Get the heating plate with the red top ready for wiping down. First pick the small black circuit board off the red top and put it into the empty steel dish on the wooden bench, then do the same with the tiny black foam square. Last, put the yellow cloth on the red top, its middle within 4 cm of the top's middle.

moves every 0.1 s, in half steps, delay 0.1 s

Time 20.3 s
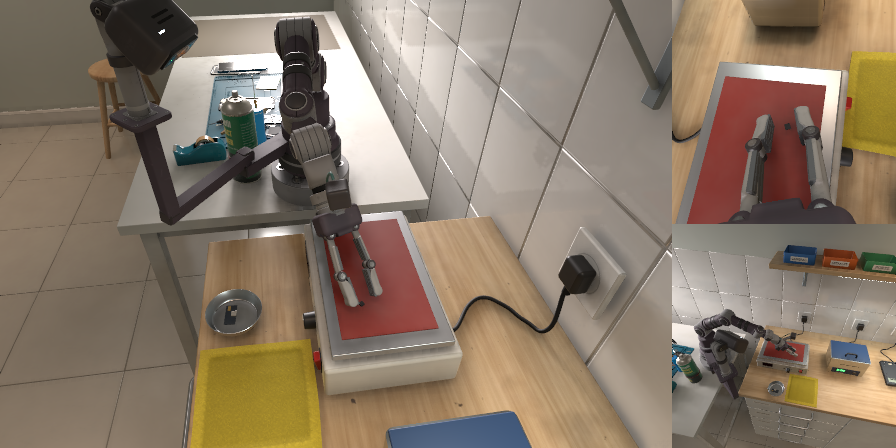C541 R510606339533574442413500451022e488555411

hold
R500502500500500500491
R500504500
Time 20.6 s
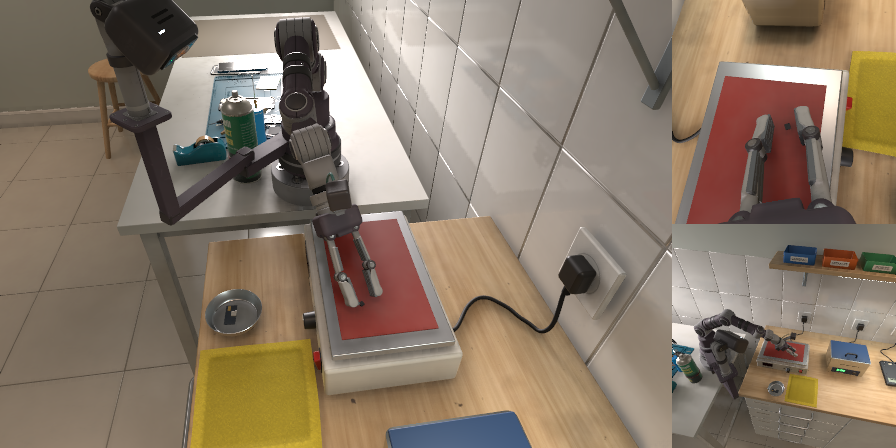C541 R510606339533574442413500451022e488555411

R500508502
R498512502
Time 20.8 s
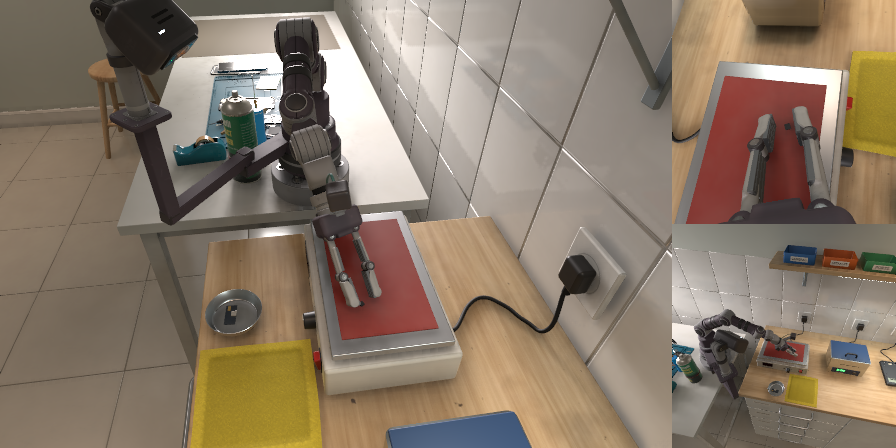C541 R510607339533574442413500451013e488555411

R498512500
R500512500
